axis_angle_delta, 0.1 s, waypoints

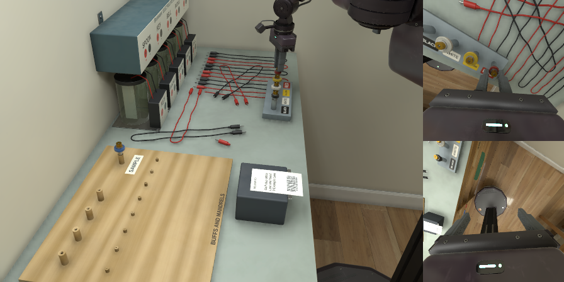R 300 -69 322, 0 0 -100, 0 -100 0, 110. L 626 65 94, 0 0 -100, 99 -11 0, 21. Base. Camera -436 731 635, 76 -30 -58, -36 -93 1

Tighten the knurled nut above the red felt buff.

right position: 0.0 0.0 0.0; rotation: -0.45 -0.89 0.03 0.1
left position: 0.1 0.0 0.0; rotation: 0.00 0.00 1.00 36.0
base: -0.1 0.1 0.0
